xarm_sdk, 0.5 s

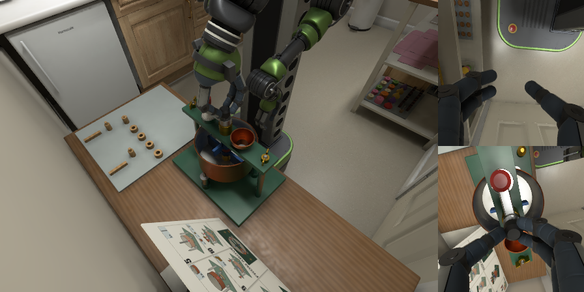R 461 306 1067, -7 3 -100, -99 12 7, 13, tips 0 -15 144, 12 16 146, -12 16 146. L 153 221 726, 0 0 -100, -100 1 0, 36, tips 0 27 146, 12 -26 147, -12 -26 147. Base. Camera 711 583 1429, -39 -46 -80, -73 68 -4
right.set_servo_cartesian([460.7, 305.9, 1066.9, 176.1, 1.3, -97.3])
right.set_gripper_position(89)
right.move_thumb(0.0, -14.7, 143.5)
right.move_index(11.5, 15.7, 145.8)
right.move_middle(-11.5, 15.6, 146.3)
left.set_servo_cartesian([153.0, 220.8, 726.2, 180.0, -0.1, -90.3])
left.set_gripper_position(244)
left.move_thumb(0.0, 26.9, 145.8)
left.move_index(11.5, -26.4, 146.7)
left.move_middle(-11.5, -26.4, 146.9)
base.move(0.0, 0.0, 0.0)

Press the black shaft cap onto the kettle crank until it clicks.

right.set_servo_cartesian([460.7, 305.5, 1040.0, 173.8, 1.6, -97.4])
right.set_gripper_position(0)
right.move_thumb(0.0, 13.1, 128.7)
right.move_index(11.5, -10.3, 132.9)
right.move_middle(-11.5, -12.4, 132.3)
left.set_servo_cartesian([152.2, 220.7, 726.4, 180.0, -0.1, -90.3])
left.set_gripper_position(245)
left.move_thumb(0.0, 27.4, 145.4)
left.move_index(11.5, -26.3, 146.7)
left.move_middle(-11.5, -26.3, 147.0)
base.move(0.2, -0.2, 0.0)
